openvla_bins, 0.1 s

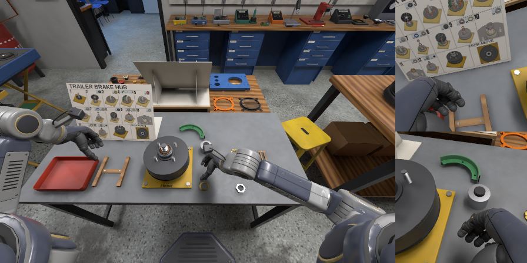R 24 158 610, -52 68 52, 12 -55 83, 61, tips 15 11 124, 21 86 126, 4 87 125, -13 87 122, -27 84 111. L -364 69 542, 26 75 61, 30 53 -79, 58, tips 15 -12 124, 21 -84 126, 4 -86 125, -12 -86 122, -27 -86 110. Base. Head 0 50. Camera 677, 0 -64 -77

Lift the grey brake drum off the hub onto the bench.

127 124 128 118 130 138 153 127 123 128 128 132 128 128 129 128 128 128 128 128 128 128 132 128 131 121 127 115 120 127 143 130 128 121 129 128 123 129 128 128 128 128 128 128 128 128 128 128 128
